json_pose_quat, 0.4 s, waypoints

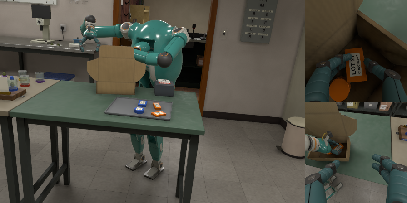R 477 -192 1061, 46 46 -76, 71 -71 0, 78, tips 0 -48 145, 12 47 147, -12 47 147. L 495 8 863, 48 1 -88, -14 -99 -9, 34, tips 0 27 145, 12 -18 144, -12 -31 147. Base. Camera 1744 1161 1334, -79 -52 -32, -57 82 7
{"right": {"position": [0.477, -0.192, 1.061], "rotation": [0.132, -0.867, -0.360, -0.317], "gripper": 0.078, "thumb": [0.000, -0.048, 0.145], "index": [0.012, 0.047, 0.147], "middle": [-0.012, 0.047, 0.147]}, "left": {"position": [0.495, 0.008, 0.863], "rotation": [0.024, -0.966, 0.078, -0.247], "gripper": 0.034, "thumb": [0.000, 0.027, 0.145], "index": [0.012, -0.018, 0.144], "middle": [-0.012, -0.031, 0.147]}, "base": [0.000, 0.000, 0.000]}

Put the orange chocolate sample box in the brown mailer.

{"left": {"position": [0.502, 0.007, 0.840], "rotation": [0.031, -0.965, 0.076, -0.250], "gripper": 0.020, "thumb": [0.000, 0.022, 0.144], "index": [0.012, -0.021, 0.145], "middle": [-0.012, -0.018, 0.144]}}
